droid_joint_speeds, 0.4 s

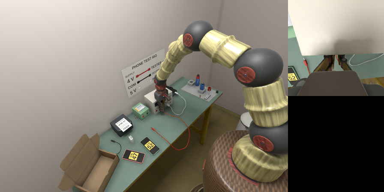R joints 27 30 37 79 0 33 -3, 572 -281 48, 2 -1 -100, -41 -91 0, 8. Torso joints 271. Base. Camera 203 426 844, 46 -63 -63, -86 -49 -14

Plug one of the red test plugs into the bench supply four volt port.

[0.00, 0.04, -0.02, -0.06, 0.00, 0.01, 0.00, 1.00, 0.000, 0.000, 0.000, 0.000]
